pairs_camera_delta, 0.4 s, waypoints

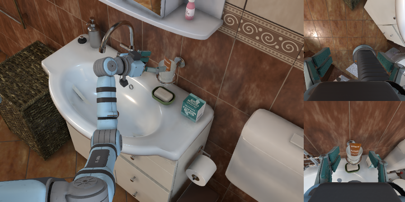R 10 -143 1163, 68 -16 71, 65 57 -50, 81. L -624 6 1145, -3 63 78, 99 -7 9, 120. Camera 1069, 2 -63 -78

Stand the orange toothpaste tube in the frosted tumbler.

R: position x=-36 y=+17 z=-25 rotation rx=-0.1 ry=+0.3 rz=+0.3 grip=+9 | L: position x=+0 y=+0 z=+0 rotation rx=+0.1 ry=+0.0 rz=+0.0
